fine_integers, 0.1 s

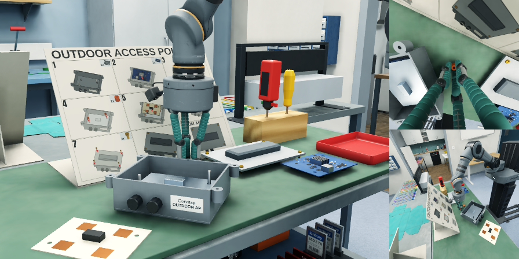R 578 219 25, 1 1 -100, 91 -42 0, 12. Camera -75 696 314, 77 -59 -24, -60 -80 1
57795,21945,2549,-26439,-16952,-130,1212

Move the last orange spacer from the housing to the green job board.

57788,21942,2461,-26478,-16892,-133,740
